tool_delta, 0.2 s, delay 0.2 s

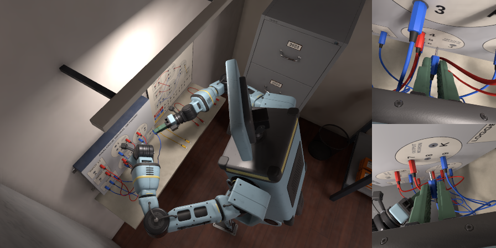R -152 1119 670, -87 28 -42, 17 95 28, 11. L -267 1143 522, -43 86 26, 53 1 85, 11. Base. Camera 1346, 1 84 54, 100 -1 0

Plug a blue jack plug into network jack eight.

R500500500500500500489 L484479482503500494489 B500500500
